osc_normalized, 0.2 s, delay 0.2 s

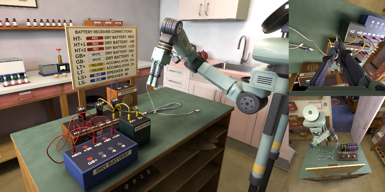R 530 380 247, 13 28 -95, -20 95 25, 10. Base. Camera -34 973 482, 68 -65 -35, -69 -73 1

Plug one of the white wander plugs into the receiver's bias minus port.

[0.000, 0.000, 0.000, 0.000, 0.000, 0.000, 1.00, -0.018, 0.171, 0.002]
